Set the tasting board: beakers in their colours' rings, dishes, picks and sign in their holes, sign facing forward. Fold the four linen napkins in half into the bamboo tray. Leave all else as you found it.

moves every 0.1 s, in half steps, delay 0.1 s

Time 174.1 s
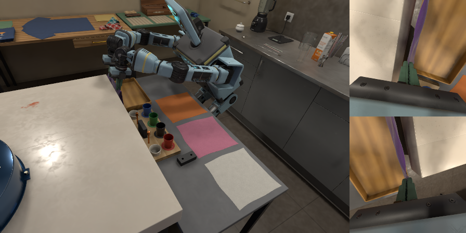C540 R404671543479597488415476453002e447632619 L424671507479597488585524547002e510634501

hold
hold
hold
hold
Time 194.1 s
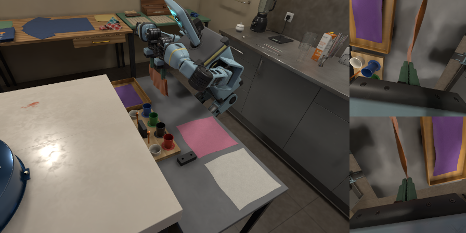C540 R467663567496600498412495452002e444627638 L487662531497600497587504548002e535625474

R434498495498500505500e498504514 L434498495496500506500
R432500487498500505500e501500506 L434500486496500506500e479496521
R434500480496500506500 L434500482498500505500e481498520
R437498474496500506500 L435498475498500505500e483502516
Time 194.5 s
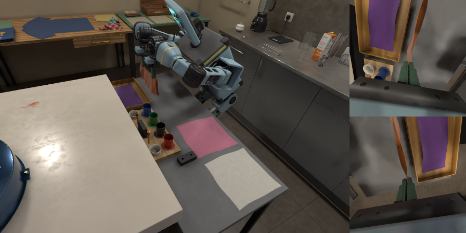C540 R452662566493600497413492452002e443628641 L472662531493600496587508548002e529625479

R440498470498500505500 L438500471498500505500e483502516
R439500468498500505500 L439500468498500505500
R439500468495500504500 L439500468498500505500
R439500468495500504500 L440500470498500505500
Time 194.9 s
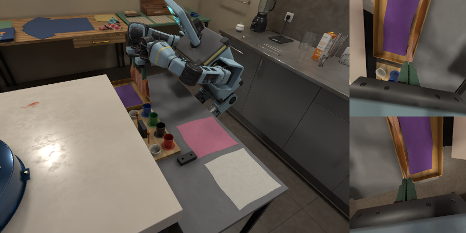C540 R439662560489599495413488452002e444629637 L458662525490599494587511548002e524626484

R439498468498500505500 L437498469496500506500
R439498468498500505500 L439500468
R439500468496500506500 L440500470497500503500
R440500470496500506500e510494469 L440500470496500506500
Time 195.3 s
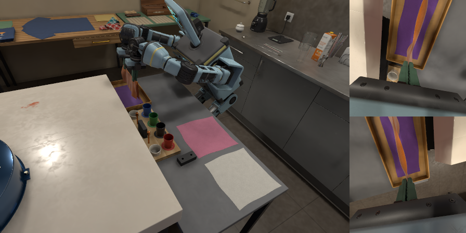C540 R425662554487599493413485452002e445630630 L445662518487599493586514548002e519627489

R443500471498500505500 L443500471496500506500
R447498471498500505500 L446500474498500505500
R453504475498500505500 L452504478498500505500
R462512480496500506500 L461512483498500505500
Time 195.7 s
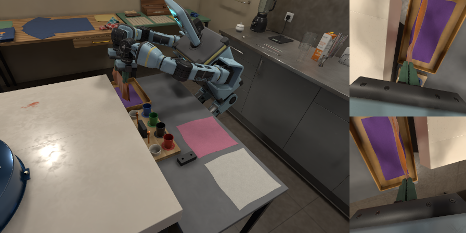C540 R413662547484598492414482453002e447629621 L432662511484598491586518548002e513628498

R471520485 L471520485496500506500
R482526490497500503500 L482526490
R493528494497500503500 L492528497497500503500e501506493
R499524498497500503500 L498526501
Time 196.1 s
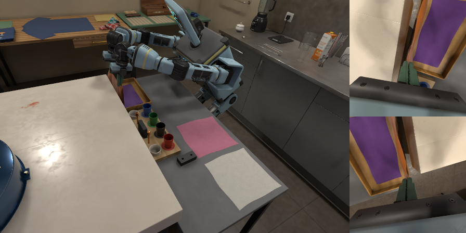C540 R406666544481598490414478453002e448632617 L426666508481598489585522548002e510631502

R500520500 L500518500499500503500
R500514500 L500514500
R500510500 L499510498
R500504500
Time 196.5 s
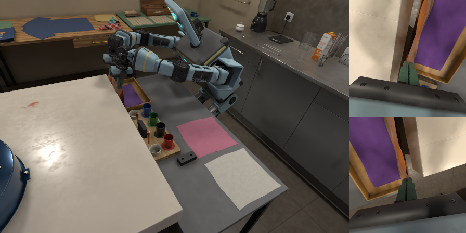C540 R406671544479597489415476453002e447635619 L425670508479597488585524547002e511632500

hold
L501500502
hold
hold
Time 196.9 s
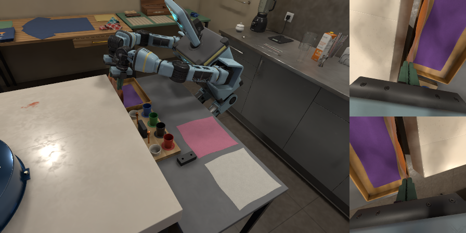C540 R406671544479597489415476453002e447635619 L425671508480597488585524547002e511632500

hold
hold
hold
R503504501499500503500 L503504501499500503500
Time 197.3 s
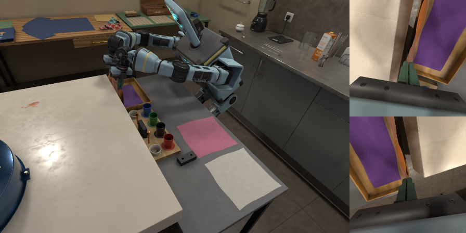C540 R406671544479597489415476453002e447635619 L425671508480597488585524547002e511632500

R505508502498500505500e495496518 L505510502498502505500
R509514505496500506500 L508514503496502506500
R512516508496500506500 L511518506496500506500
R516522510494500507500 L516522510497500508500
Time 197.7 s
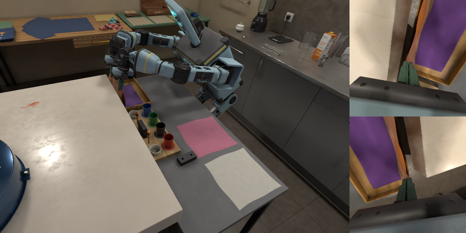C540 R407673544476596487416473454002e445635622 L426672509476596487585527546002e513632496

R520520511494500507500 L518520511497500508500
R523518511495500509500 L520518511497500508500
R520518511495500509500 L520518511495500509500
R518518511495500509500 L520518511495500509500
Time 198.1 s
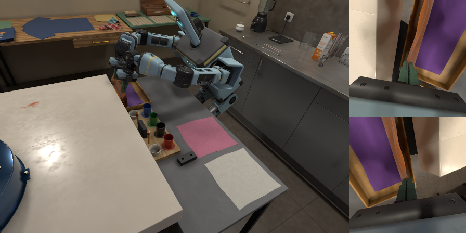C540 R411677546470594484418466455002e443637630 L430677511471594484583533545002e517634489

R520520511495500509500 L520518511495500509500
R520520511495500509500 L520518511495500509500
R520520511495500509500 L520520511495500509500
R521520512495500509500 L520520511495500509500
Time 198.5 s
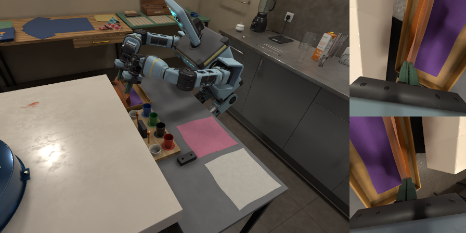C540 R415681549463591480420458456002e442639636 L435681513464591481580541544002e521635484

R521520512495500509500 L521520512493500510500
R520520511495500509500e498504519 L521520512493500510500
R520520511495500509500e498500521 L520520511495500509500
R520518511493500510500e499506516 L520518511495500509500
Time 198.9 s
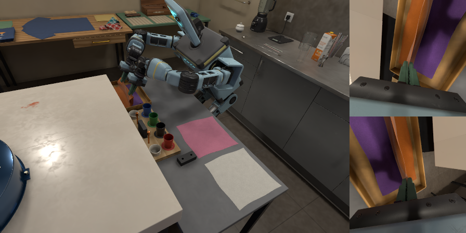C540 R420686551457587477423451458002e441641641 L439686516457587476577549542002e523637481

R521516512493500510500 L521518512495500509500
R521518512495500509500 L518518511493500510500
R518518511496500511500 L518516510493500510500
R518516511496500511500 L519516509495500509500
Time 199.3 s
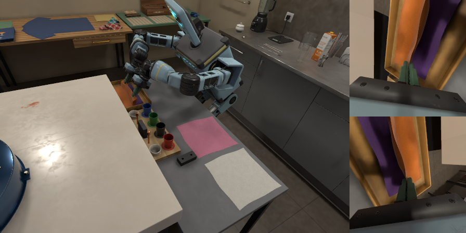C540 R424689554451583473427444461002e440643645 L444690518451583473573556540002e525638479

R518514511495500509500 L520514511496500511500
R518512510495500509500 L518512511495500509500
R515512509495500509500 L516512510495500509500e500500500
R512510508496500506500 L512510508496500506500
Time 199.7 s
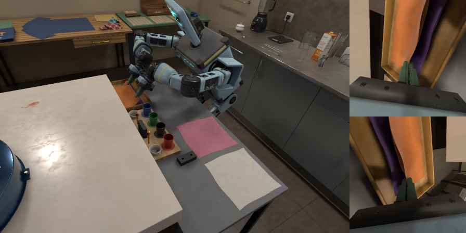C540 R428693556445578470432437463002e440645647 L448693521445578470568562538002e526640477

R511508506496500506500 L510506507498500505500
R508504503 L508504503498500505500
R505504502499500503500 L507504501
R503502501 L503502501498500501500
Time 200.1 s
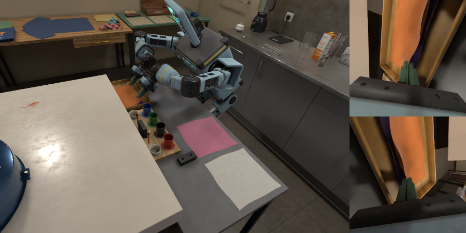C540 R431694557441574468435433464002e440647648 L450694522442575468565566536002e526640477

hold
hold
hold
R500500500500500500514 L500500500500500500514
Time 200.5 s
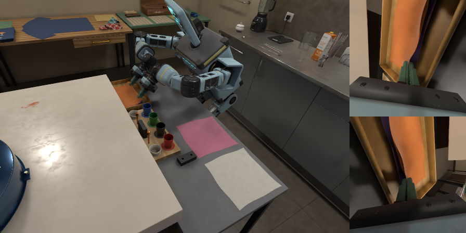C540 R431695558441574468435433465002e440647648 L451695522441574468565567536002e526640477

hold
hold
hold
hold
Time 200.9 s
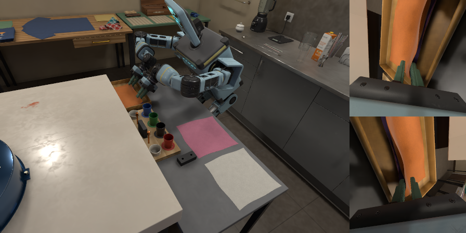C540 R431695558441574468435433465016e440647648 L451695522441574468565567536016e526640477

hold
R503496503 L503496503
R507490506 L509490505
R511484506 L511484506
R517480508 L515482509
R520476511e502480504 L519476509
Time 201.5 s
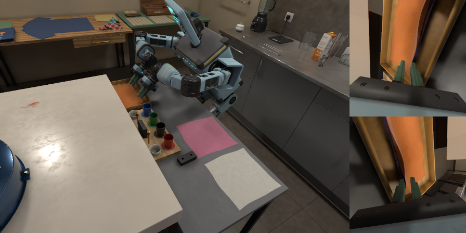C540 R433693558441574468435433465016e440646649 L452693523441574468565567536016e526639477

R523474511501498497505e503478505 L522472510502500499505
R524476509504498494500e503480501 L524474509504500494500
R522480505506500489505 L522480505506500489509
R522480501509500485500 L521480503509500485500
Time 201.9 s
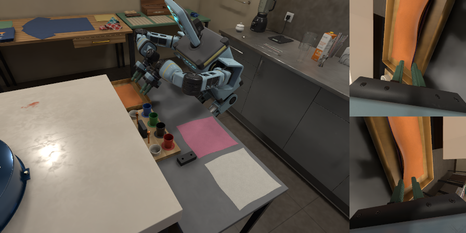C540 R438688561443576468434435463021e440642650 L457687525443576469566565536021e528636476

R524482500510500482506 L524482500510500482506
R524480500510500482500 L524482500510500482500
R524480500510500482505 L524482500510500482505
R522480501510500484500 L524480500510500482500
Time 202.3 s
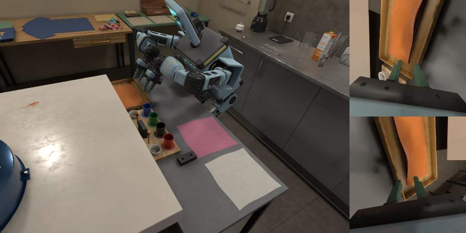C540 R443683561453584473426446459032e441638647 L462683525452584474574554540032e530633475

R522482501510500484505 L522480501510500482504
R522484501509500485500 L521482502509500485500
R521484502507502486503 L520484500507500486504e508486498
R518484501507502486500 L518486501507500486500
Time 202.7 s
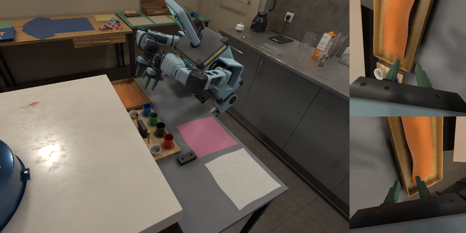C540 R448679561463591480421458456042e441636644 L467679526463591481580541544041e532631474

R515486500508500488503 L516486501508500488500
R513488500507500490500 L515488500507500490500
R513490500505500491500 L513490499505500491504
R511492499503500492500 L511492499503500492500
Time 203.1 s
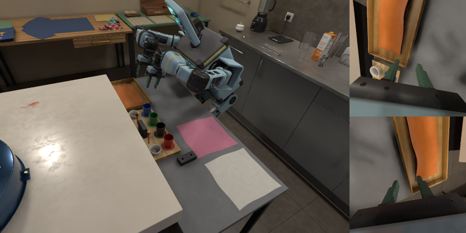C540 R452676561472595485417468454048e442634642 L471676526472595485583532545045e534630473

R507494501504500494500 L509494500502500495500
R504496500503500497500 L504496500502500495500
R504496500501500497503 L504496500
hold
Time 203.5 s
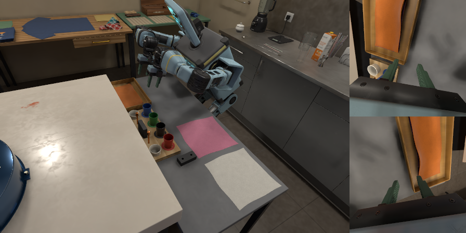C540 R454674561476596487416473454048e442633641 L473674526476596487585527546049e534629473

hold
R500500500
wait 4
R509502496502500499500 L509502496502500499500
R518502492501500497500e503492488 L518504492501500497500
